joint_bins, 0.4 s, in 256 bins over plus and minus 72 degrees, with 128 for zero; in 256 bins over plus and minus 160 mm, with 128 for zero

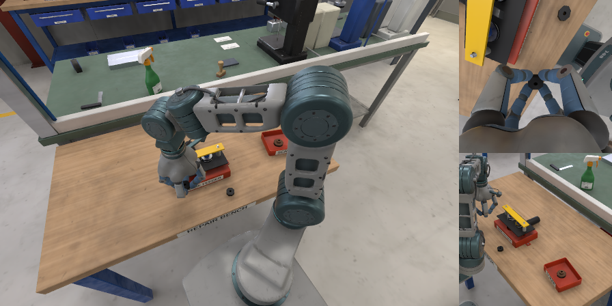R joints 62 -108 2 112 0 66 -110, 362 85 147, 0 0 -100, -91 41 0, 23, tips 0 -20 156, 21 0 157, 0 21 157, -21 0 157. Torso joints 560. Base. Camera 7 125 688, 56 -31 -76, -48 -88 0

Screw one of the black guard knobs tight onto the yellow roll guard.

119 149 138 112 127 134 77 12 128 128 128 128 128 128 128 128 128 128 128 128 128 128 128 128
